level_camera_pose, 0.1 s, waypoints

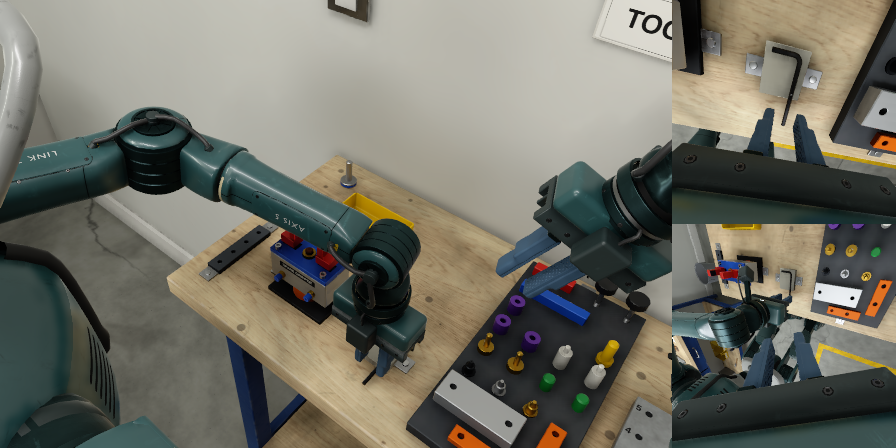R 191 419 366, -47 86 19, 80 51 -32, 25. L 61 661 424, -1 100 0, 77 1 -64, 25. Base. Camera 707, 1 69 72, 100 -2 0
R548605342453586519580551468025 L515665356499600500577501436025 B500500500

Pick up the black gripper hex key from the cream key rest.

R548605342453586519580550468025 L516671355500600500577500436025 B501500500
